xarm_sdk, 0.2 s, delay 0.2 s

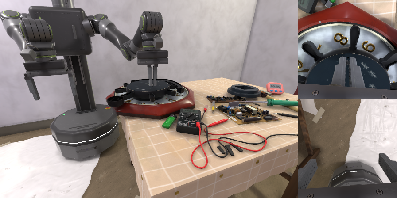R 598 26 642, 0 0 -100, 0 -100 0, 110. L 660 382 661, 1 0 -100, -20 -98 0, 6. Camera 1150 207 795, -89 28 -36, 32 95 -3
right.set_servo_cartesian([598.3, 25.6, 642.3, 179.9, 0.1, 0.0])
right.set_gripper_position(850)
left.set_servo_cartesian([659.7, 382.3, 661.1, 180.0, -0.3, -11.3])
left.set_gripper_position(46)

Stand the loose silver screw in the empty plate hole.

right.set_servo_cartesian([598.4, 25.5, 642.2, 180.0, 0.1, 0.0])
left.set_servo_cartesian([659.3, 381.7, 650.0, 180.0, -0.3, -11.3])
left.set_gripper_position(0)
